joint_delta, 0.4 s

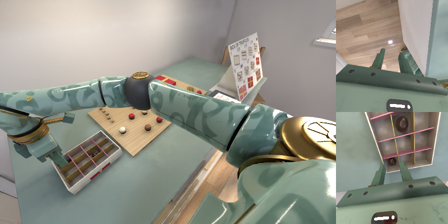R joints 102 1 -88 63 -129 109 -68, 585 24 851, 0 0 -100, -100 -8 0, 38. L joints 89 52 -64 96 129 -131 -118, 550 311 888, 0 -1 -100, -45 -89 1, 38. Torso joints 201. Base. Head -46 42. Camera 188 -60 1240, 51 -54 -66, -72 -69 0

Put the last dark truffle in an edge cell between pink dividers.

R513565521579486540566500 L503500499501502498502500 T499 B500500500 E501500
